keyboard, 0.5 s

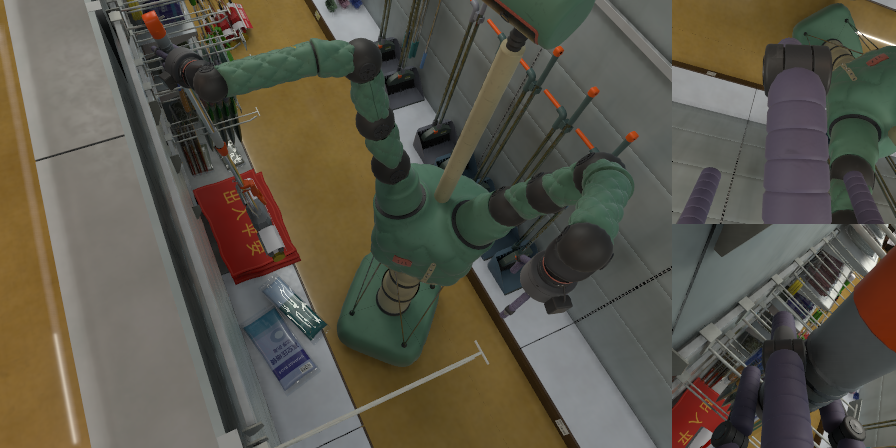R -380 898 929, -61 35 71, 6 -87 48, 44. L 417 900 310, 0 100 0, -93 0 36, 102. Camera 1564, 5 89 46, 100 -5 0

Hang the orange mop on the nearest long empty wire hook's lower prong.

R> d39 r8 w17 x10
